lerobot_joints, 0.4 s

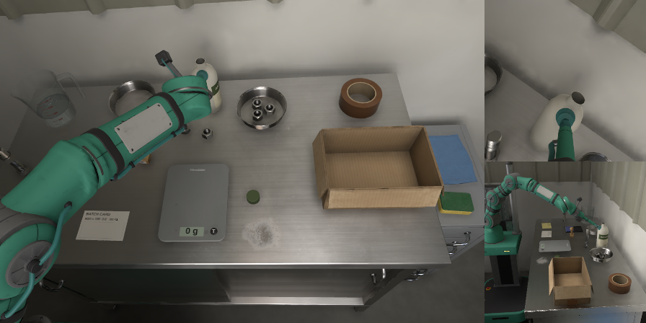R joints -63 25 18 70 50 35 -125, 316 795 146, -7 81 -58, 71 45 54, 0. Torso joints 491. Camera 499 89 829, -8 53 -85, 100 2 -8
{"j1.pos": -63.0, "j2.pos": 24.9, "j3.pos": 18.3, "j4.pos": 70.3, "j5.pos": 49.8, "j6.pos": 35.1, "j7.pos": -125.4, "grip.pos": 0, "t1.pos": 491.4}

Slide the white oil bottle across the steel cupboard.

{"j1.pos": -63.0, "j2.pos": 24.5, "j3.pos": 16.7, "j4.pos": 70.2, "j5.pos": 46.6, "j6.pos": 36.4, "j7.pos": -122.4, "grip.pos": 0, "t1.pos": 491.5}
